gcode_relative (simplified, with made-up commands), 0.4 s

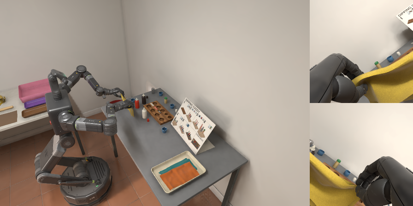R 559 -97 202, 60 12 -79, 78 13 61, 0, tips 16 45 121, 21 59 124, 4 59 124, -13 56 121, -28 57 109. L 559 106 202, 59 -14 -79, -78 14 -61, 0, tips 15 -43 123, 21 -56 126, 3 -54 124, -13 -49 122, -28 -51 109. Base. Camera 84 -1493 1281, 38 72 -58, 88 -48 -2

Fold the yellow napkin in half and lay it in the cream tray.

T1 G91 G1 X-0.2 Y-0.1 Z0.3
T2 G91 G1 X-0.2 Y0.1 Z0.0 A0.0 B-0.1 C0.0 S0.0
M100 (base) 5.2 -110.8 -1.1
